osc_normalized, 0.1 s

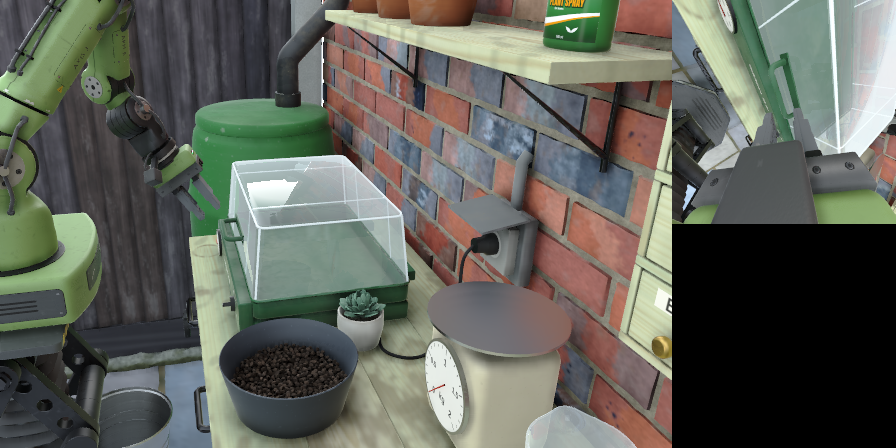R 337 166 188, 56 0 -83, 83 -9 55, 27. Camera 285 -980 619, 25 89 -38, 96 -26 1

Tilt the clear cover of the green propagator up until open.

[0.001, 0.024, -0.033, -0.026, -0.012, 0.038, 0.42]
